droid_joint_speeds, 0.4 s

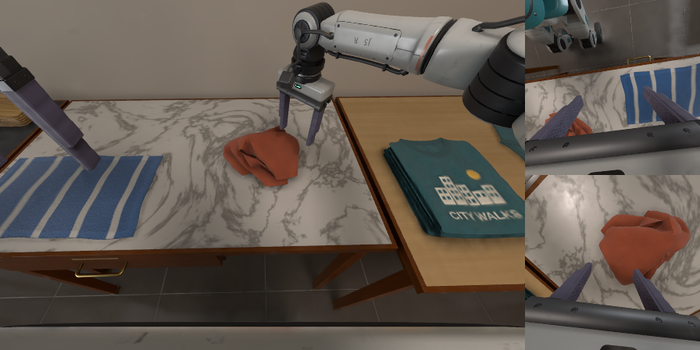R joints 97 11 -102 55 -80 84 -93, 600 -98 302, 4 -2 -100, 70 72 2, 87. L joints 145 68 -115 117 -60 104 -131, 337 314 474, -1 -1 -100, -1 100 -1, 128. Torso joints 366. Base. Head 0 52. Camera 145 0 683, 62 0 -79, 0 -100 0

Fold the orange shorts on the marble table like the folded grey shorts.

[-0.06, 0.09, -0.05, 0.20, -0.02, -0.09, 0.76, 0.37, 0.00, 0.00, 0.00, 0.00, 0.00, 0.00, 0.00, 0.00, 0.000, 0.000, 0.000, 0.000, 0.00, 0.00]
